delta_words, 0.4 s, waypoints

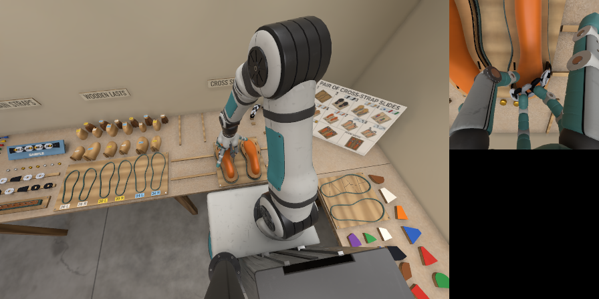R 18 766 439, -1 100 2, -72 -3 70, 33, tips 0 -26 146, 109 -35 133, 17 18 145, -15 18 145, -107 -34 135. Base. Camera 862, 0 87 49, 100 0 0

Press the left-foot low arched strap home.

R right 2 down 12 near 4 tipnear 1 tipright 1 open 10t500500500i504499496m496511505r501510506l496499496 B500500500
